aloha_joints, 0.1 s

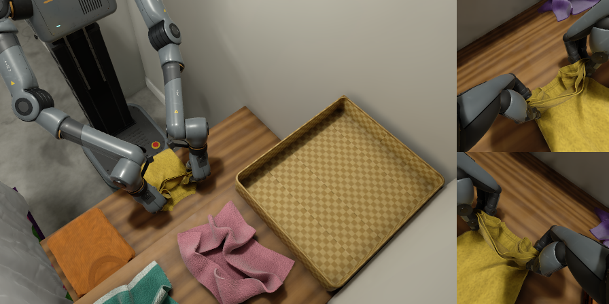R joints 45 21 -44 54 47 -60 28, 667 -123 827, -33 13 -93, 94 12 -32, 0, tips 16 37 124, 24 52 125, 6 51 124, -13 47 121. L joints 50 6 -40 42 41 -57 29, 666 19 824, -34 -19 -92, -94 15 32, 0, tips 16 -35 125, 24 -52 125, 6 -51 126, -13 -48 121. Torso joints 750. Base. Camera 1175 -258 2010, -37 33 -87, 64 77 2
[0.872, 0.109, -0.698, 0.734, 0.711, -0.999, 0.511, 0.00, 0.016, -0.035, 0.125, 0.024, -0.052, 0.125, 0.006, -0.051, 0.126, -0.013, -0.048, 0.121, 0.793, 0.364, -0.774, 0.949, 0.814, -1.040, 0.494, 0.00, 0.016, 0.037, 0.124, 0.024, 0.052, 0.125, 0.006, 0.051, 0.124, -0.013, 0.047, 0.121, 0.750, 0.000, 0.000, 0.000]

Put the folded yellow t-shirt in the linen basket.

[0.853, 0.118, -0.702, 0.766, 0.683, -0.973, 0.525, 0.00, 0.017, -0.044, 0.122, 0.024, -0.051, 0.124, 0.006, -0.052, 0.124, -0.013, -0.054, 0.121, 0.778, 0.371, -0.777, 0.971, 0.784, -1.009, 0.509, 0.01, 0.017, 0.042, 0.122, 0.024, 0.053, 0.124, 0.006, 0.055, 0.124, -0.014, 0.055, 0.121, 0.750, 0.000, 0.000, 0.000]
